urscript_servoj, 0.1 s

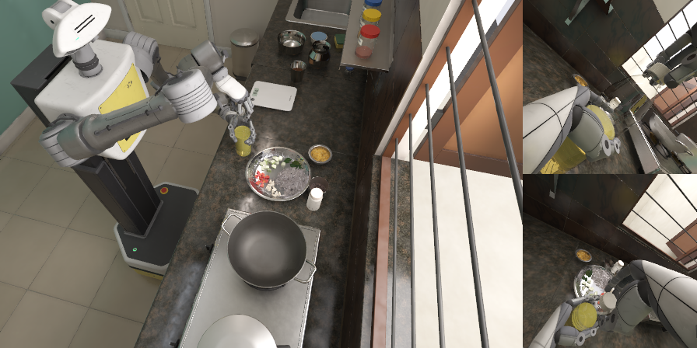R joints 117 12 -87 116 83 -94 145, 449 177 247, 0 -1 -100, 94 -33 0, 45, tips 14 20 134, 26 81 135, 6 81 136, -10 43 71. L joints -16 32 -20 137 35 -23 77, 461 146 121, 26 -96 -11, -97 -26 1, 41, tips 15 -26 132, 26 -97 138, 8 -68 136, -11 -80 131. Torso joints 743. Camera 731 -633 1094, -13 54 -83, 97 24 1
servoj([2.0447, 0.2098, -1.5259, 2.0163, 1.4518, -1.6426, 2.5379]) # right
rq_move(145) # right
set_thumb([0.014, 0.020, 0.134]) # right
set_index([0.026, 0.081, 0.135]) # right
set_middle([0.006, 0.081, 0.136]) # right
set_ring([-0.010, 0.043, 0.071]) # right
servoj([-0.2873, 0.5603, -0.3561, 2.3977, 0.6029, -0.4044, 1.3374]) # left
rq_move(155) # left
set_thumb([0.015, -0.026, 0.132]) # left
set_index([0.026, -0.097, 0.138]) # left
set_middle([0.008, -0.068, 0.136]) # left
set_ring([-0.011, -0.080, 0.131]) # left
set_torso([0.743])

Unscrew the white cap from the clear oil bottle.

servoj([2.0389, 0.2078, -1.5315, 2.0171, 1.4444, -1.6398, 2.5414]) # right
rq_move(144) # right
set_thumb([0.013, 0.020, 0.134]) # right
set_middle([0.006, 0.080, 0.135]) # right
servoj([-0.2904, 0.5586, -0.3602, 2.3903, 0.6066, -0.3942, 1.3324]) # left
rq_move(191) # left
set_thumb([0.008, -0.047, 0.127]) # left
set_index([0.025, -0.092, 0.138]) # left
set_middle([0.006, -0.055, 0.130]) # left
set_ring([-0.011, -0.082, 0.132]) # left
